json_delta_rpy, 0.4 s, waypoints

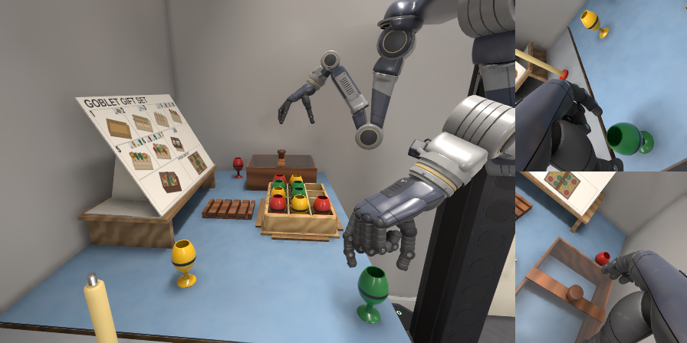R 384 -276 253, 0 0 -100, 100 0 0, 96, tips 15 -12 123, 21 106 124, 4 106 125, -13 107 122, -28 104 102. L 287 367 110, 0 14 -99, -100 0 0, 40, tips 15 -9 124, 15 -84 125, 7 -44 74, -10 -40 66, -22 -39 60. Base. Camera 440 719 364, 9 -95 -30, -100 -9 -1

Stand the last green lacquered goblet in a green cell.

{"right": {"position": {"x": -0.2, "y": 0.0, "z": 0.1}, "thumb": {"thumb_x": 0.0, "thumb_y": 0.1, "thumb_z": 0.0}}, "left": {"position": {"x": 0.2, "y": -1.7, "z": -40.9}, "grip": 0.30, "thumb": {"thumb_x": 0.1, "thumb_y": -6.9, "thumb_z": 0.0}, "index": {"index_x": 0.0, "index_y": 10.2, "index_z": 0.0}, "middle": {"middle_x": 0.0, "middle_y": 0.0, "middle_z": -0.8}, "ring": {"ring_x": -0.4, "ring_y": 0.0, "ring_z": -0.2}, "little": {"little_x": 0.2, "little_y": -0.1, "little_z": 0.0}}, "base": {"forward": -0.2, "left": 0.1, "turn_left": 0.0}}
